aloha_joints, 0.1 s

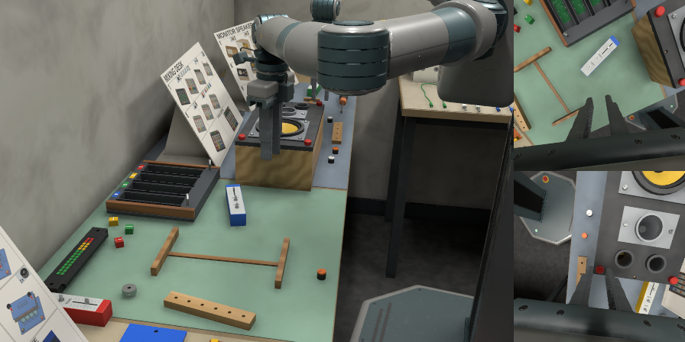R joints 98 37 -107 127 -92 76 -10, 469 -145 935, 0 0 -100, 99 17 0, 26. L joints 98 73 -102 129 89 -85 -133, 446 379 963, 0 0 -100, -16 -99 0, 26. Torso joints 720. Base. Camera 76 1471 1451, 31 -85 -42, -94 -35 1
[1.714, 1.267, -1.775, 2.252, 1.561, -1.491, -2.321, 0.21, 1.710, 0.647, -1.868, 2.219, -1.613, 1.335, -0.179, 0.21, 0.720, 0.000, 0.000, 0.000]

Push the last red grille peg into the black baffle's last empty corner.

[1.712, 1.267, -1.777, 2.254, 1.558, -1.489, -2.319, 0.21, 1.797, 0.718, -1.824, 2.285, -1.510, 1.383, -0.200, 0.21, 0.721, 0.000, 0.000, 0.000]
